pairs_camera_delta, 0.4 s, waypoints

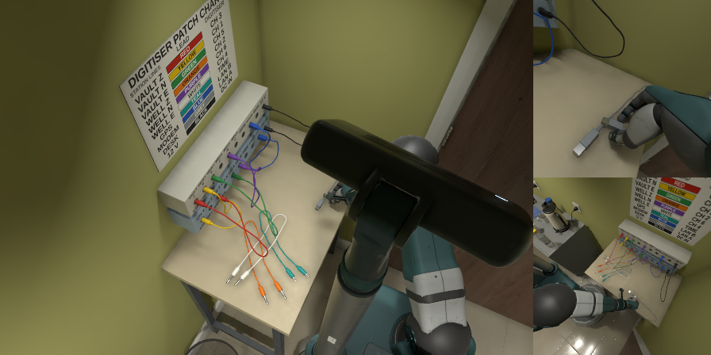R 227 65 1329, -37 40 84, 36 -77 52, 11, tips 15 28 124, 15 65 126, 6 43 74. Base. Camera 2004, -4 -57 -82

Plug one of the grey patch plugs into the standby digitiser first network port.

position x=+0 y=+1 z=+2 rotation rx=+0.2 ry=+0.0 rz=+0.0 grip=-4 thumb thumb_x=+0 thumb_y=+6 thumb_z=+0 index index_x=+0 index_y=-4 index_z=+0 middle middle_x=+0 middle_y=+0 middle_z=+0
